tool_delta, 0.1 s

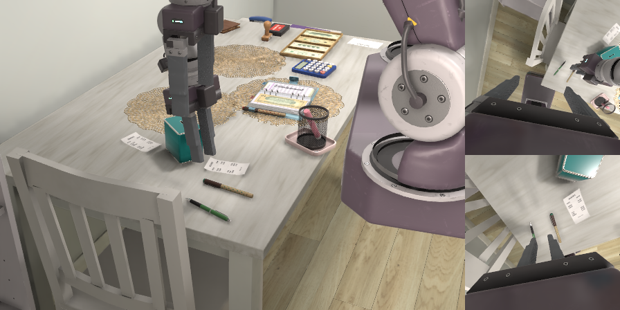R -55 574 989, 15 98 -15, 60 3 80, 27. L -59 373 832, 0 100 0, 27 0 96, 110. Camera 676, 0 51 86, 100 0 0

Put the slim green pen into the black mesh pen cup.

R508471514498495507500 L500500500500500500500
